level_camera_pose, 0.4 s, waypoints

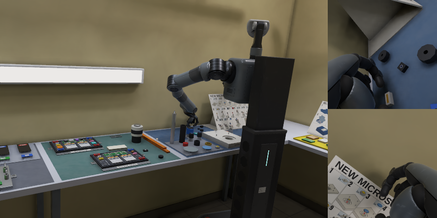R 536 265 2186, 0 100 -1, -54 1 84, 16, tips 17 24 108, 26 69 109, 6 44 75, -13 40 67. L 257 575 2098, -10 98 18, -71 5 -70, 16, tips 17 -24 107, 26 -69 109, 6 -44 75, -13 -40 67. Base. Camera 588, 2 21 98, 100 -8 0
R634566797500600499446501584016t500500500i500500500m500500500r500500500 L564644775490598518429505430016t500500500i500500500m500500500r500500500 B500500500

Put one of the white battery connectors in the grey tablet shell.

R634566797501600501446500584015r500500499 L564646774489598518430505429016i499500500
